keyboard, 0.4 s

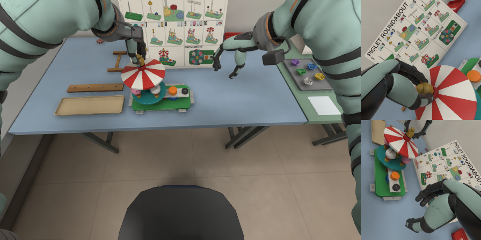R 126 260 297, 0 100 0, -70 0 72, 35, tips 12 15 105, 20 63 105, 5 63 105. L -121 249 330, 0 100 -2, -14 -2 -99, 19, tips 14 -24 104, 20 -56 105, 5 -57 105. Base. Head 1 46. Camera 440, 0 88 47, 100 0 0

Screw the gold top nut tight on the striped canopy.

R> x1 L> e48 x15 thumb -1 0 1 index 0 1 0
